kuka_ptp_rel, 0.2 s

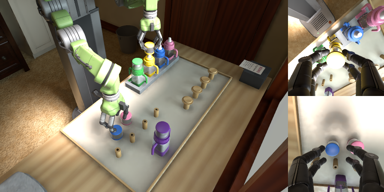R joints 16 -14 63 53 135 127 20, 479 -307 92, -1 1 -100, -17 99 1, 55, tips 19 -36 147, 18 35 147, -18 35 146, -18 -35 146. L joints -24 -47 87 77 108 162 3, 357 73 207, 0 0 -100, 63 77 0, 30, tips 19 22 146, 18 -24 146, -18 -24 146, -18 22 146. Torso joints 723. Base. Camera 883 -626 760, -43 54 -72, 78 62 0

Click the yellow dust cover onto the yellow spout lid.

R: PTP_REL {A1 1.00, A2 2.48, A3 -2.71, A4 -1.56, A5 1.54, A6 -2.57, A7 -0.25}
R: GRIP(55.0)
L: GRIP(14.3)
